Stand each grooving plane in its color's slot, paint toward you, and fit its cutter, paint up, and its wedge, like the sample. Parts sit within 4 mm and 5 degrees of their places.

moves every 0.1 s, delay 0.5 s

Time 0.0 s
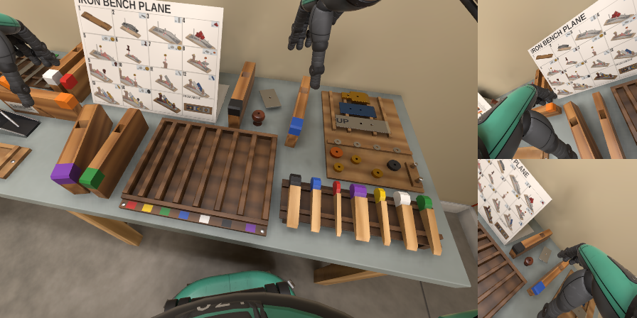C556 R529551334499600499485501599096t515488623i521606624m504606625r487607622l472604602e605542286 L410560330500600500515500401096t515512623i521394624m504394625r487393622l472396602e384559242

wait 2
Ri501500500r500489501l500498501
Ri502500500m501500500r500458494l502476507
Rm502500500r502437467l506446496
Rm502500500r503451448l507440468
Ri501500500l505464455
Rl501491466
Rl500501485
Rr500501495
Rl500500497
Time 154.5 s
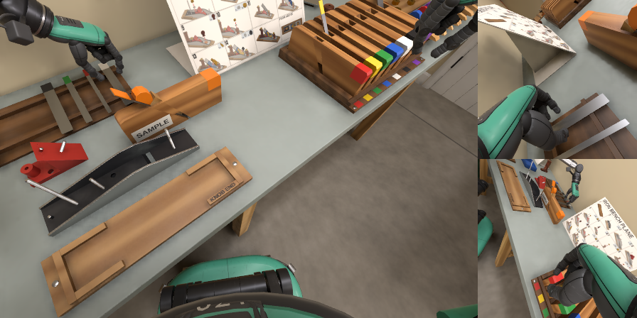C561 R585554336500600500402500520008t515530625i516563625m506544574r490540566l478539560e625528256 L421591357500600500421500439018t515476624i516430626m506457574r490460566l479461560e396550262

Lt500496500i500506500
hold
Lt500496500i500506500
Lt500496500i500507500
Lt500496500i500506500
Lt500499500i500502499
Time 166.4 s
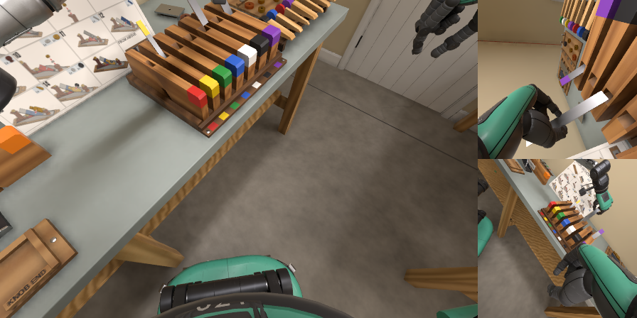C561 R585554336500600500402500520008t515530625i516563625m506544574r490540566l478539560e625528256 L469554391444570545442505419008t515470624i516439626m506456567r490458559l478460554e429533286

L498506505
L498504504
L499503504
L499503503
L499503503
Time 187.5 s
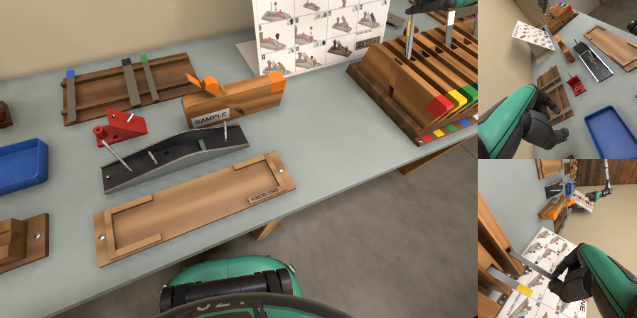C561 R595555371471567569408500461000t515537624i516557626m507544568r490541561l478540555e616539272 L387554307500600500412501452016t515475625i515432625m507457574r490459566l479461560e373530220

R496508504
R496505503
R495503502
R496503502
R496503502
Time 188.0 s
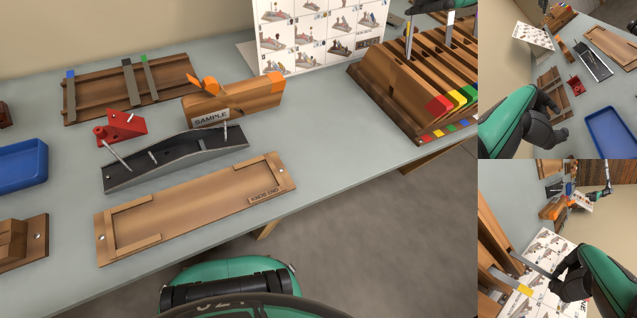C561 R594556372471567569408500461000t515537624i516557626m507544568r490541561l478540555e615539272 L387554307500600500412501452016t515475625i515432625m507457574r490459566l479461560e373530220

R497503502
R497503502
R498503501
R499504499
R501505497
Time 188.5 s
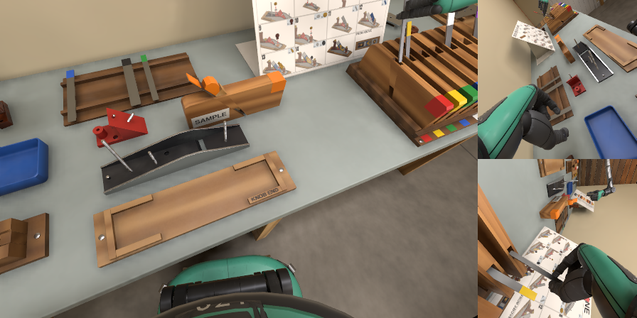C561 R592559373471567569408500461000t515537624i516557626m507544568r490541561l478540555e614540273 L387554307500600500412501452016t515475625i515432625m507457574r490459566l479461560e373530220

R503506495
R504506495
R503504496
hold
hold
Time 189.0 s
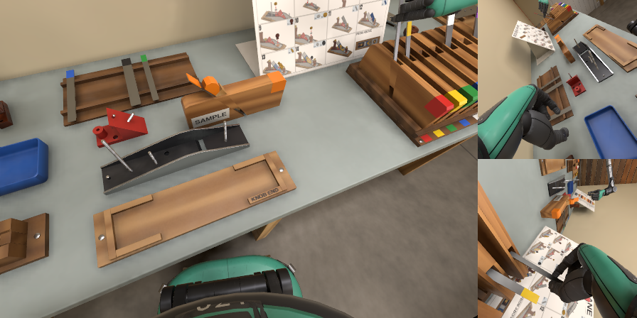C561 R591561373471567569408500461000t515537624i516557626m507544568r490541561l478540555e614541273 L387554307500600500412501452016t515475625i515432625m507457574r490459566l479461560e373530220

hold
R501503497
R502508494499499499500
R503512491499499498500e506498492
R504514489499499499500e507498489
R505517487e508500486
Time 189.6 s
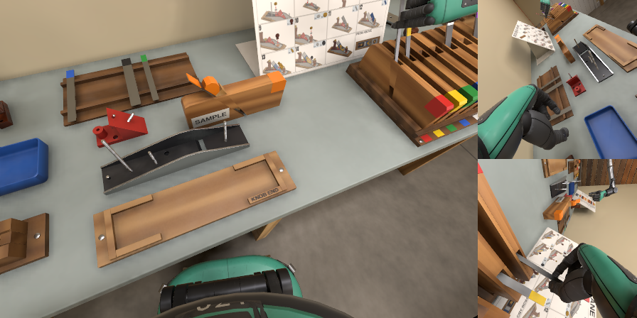C561 R593563372471567569408500461000t515537624i516557626m507544568r490541561l478540555e615542271 L387554307500600500412501452016t515475625i515432625m507457574r490459566l479461560e373530220

R506518486e509499485
R505517488e507499487
R504513491
R502506495t499504499i501495498
hold
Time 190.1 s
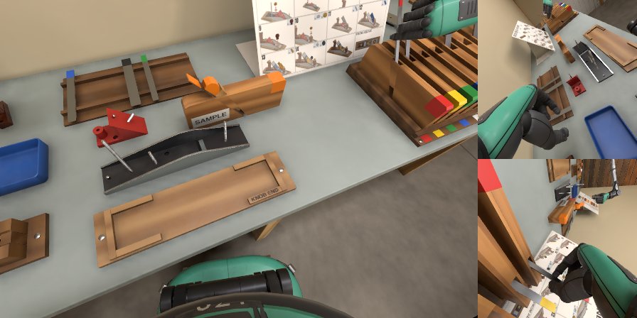C561 R594568368472568568408501460000t515537624i516557626m507544568r490541561l478540555e617542268 L387554307500600500412501452016t515475625i515432625m507457574r490459566l479461560e373530220

hold
hold
Rt500502499i500498499 L503503509500501500500
R500498498500500499500t500499500i500501500 L506506520500502500500
R502492494499500499500 L510511533500503500500
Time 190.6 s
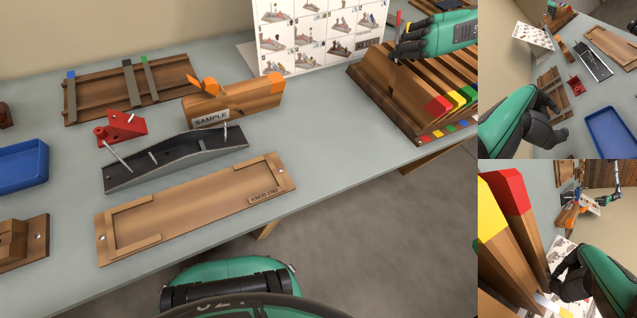C561 R596575364471568568408501460000t515537624i516557626m507544568r490541561l478540555e620542262 L387554307500600500412501452016t515475625i515432625m507457574r490459566l479461560e373530220

R504483489497500499500t500498500i500502500 L513514542500503501500
R504470489492500497500t500498500i500502500 L515516547500504501500
R502462492486502495500t500497500i500503500 L515516548500504501500
R497466492483505495500i499503500m500500502r500500502l500500502 L514518547501504501500
R493477489483509497500m500499503l500499502 L513521545501504501500
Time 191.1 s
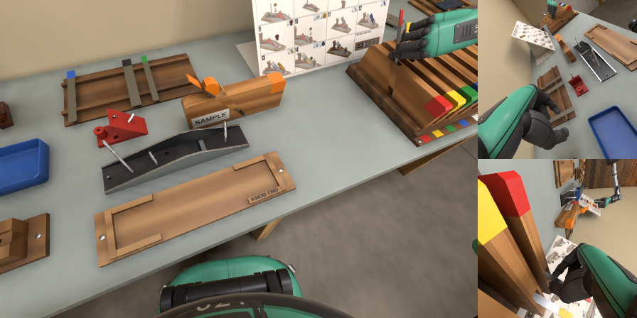C561 R596575363472568568408501460000t515535624i516557625m507544568r490541561l478540555e621541262 L388556312501600500412501453016t515475625i515432625m507457574r490459566l479461560e374532225

R491487486484511498500m500499504r500500502l501499503 L511528536
R490492484485513499500i500501500m500499503r500500502 L509534526501502501500
R489495483486513499500m500500502r500500502l500500502 L504540514
R489495483486513499500m500501502 L501541506
R490495483485513500500r500499501l500500501 L499536501
